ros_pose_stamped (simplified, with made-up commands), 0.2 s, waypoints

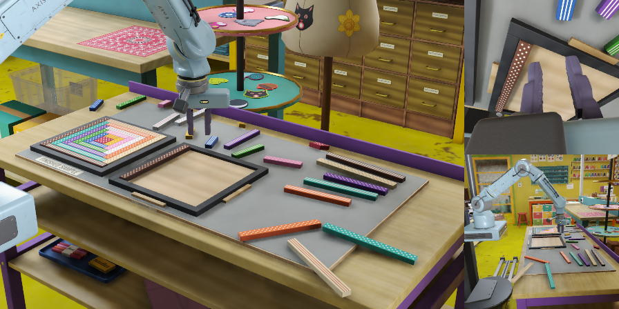R 614 -92 786, -1 0 -100, 61 -79 0, 24. Base. Camera -442 -1006 1352, 72 55 -41, 61 -80 -1
pose: {position: {x: 0.6145, y: -0.0915, z: 0.7856}, orientation: {x: -0.947, y: -0.322, z: 0.003, w: 0.001}}
gripper: {position: 0.0242}
base: {forward: 0.0000, left: 0.0000, turn_left: 0.000}

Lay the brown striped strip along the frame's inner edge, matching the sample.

pose: {position: {x: 0.6620, y: -0.1054, z: 0.7886}, orientation: {x: -0.885, y: -0.465, z: 0.001, w: -0.001}}
